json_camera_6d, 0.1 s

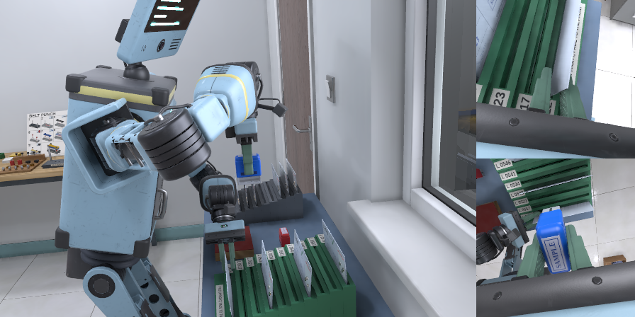R 23 20 1058, 8 95 29, 6 29 -96, 26. L -26 292 1226, 11 87 -48, -99 11 -4, 12. Base. Camera 681, -8 -96 -27
{"right": {"position": [0.023, 0.020, 1.058], "rotation": [0.995, -0.095, 0.031, 0.057, 0.286, -0.957], "gripper": 0.026}, "left": {"position": [-0.026, 0.292, 1.226], "rotation": [-0.016, -0.483, -0.875, -0.993, 0.106, -0.041], "gripper": 0.012}, "base": [0.000, 0.000, 0.000]}

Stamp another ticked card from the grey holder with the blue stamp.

{"right": {"position": [0.023, 0.020, 1.058], "rotation": [0.995, -0.095, 0.031, 0.057, 0.286, -0.957], "gripper": 0.000}, "left": {"position": [-0.028, 0.275, 1.231], "rotation": [-0.016, -0.483, -0.875, -0.993, 0.107, -0.041], "gripper": 0.012}, "base": [0.000, 0.000, 0.000]}
